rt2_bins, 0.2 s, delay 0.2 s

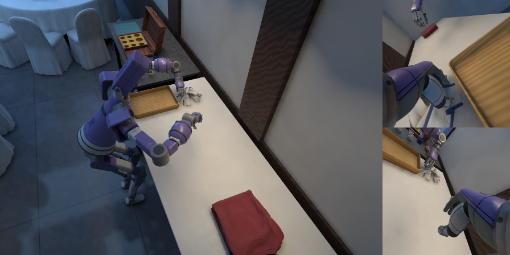R 518 -217 183, 26 0 -97, 56 82 15, 39, tips 15 19 124, 21 74 125, 4 74 125, -12 75 121. L 567 262 63, 0 0 -100, 1 100 0, 35, tips 15 -22 125, 21 -72 126, 4 -72 125, -13 -72 121. Base. Camera 19 -1229 1416, 28 60 -75, 93 -37 4

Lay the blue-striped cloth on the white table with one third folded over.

0 128 128 128 128 128 128 151 128 128 128 128 128 128 128 128 128 128 128 128 128 128 124 128 128 128 161 128 128 128 128 128 128 128 128 128 128 128 128 128 128 128
